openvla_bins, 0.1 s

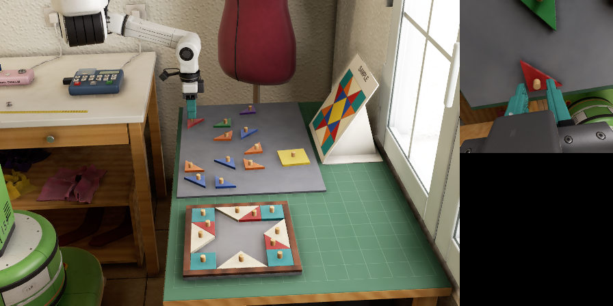R -130 -139 1952, 2 86 51, 3 51 -86, 30. Base. Camera 1652, -3 -86 -51

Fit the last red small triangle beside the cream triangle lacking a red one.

128 132 131 128 128 128 0 128 128 128
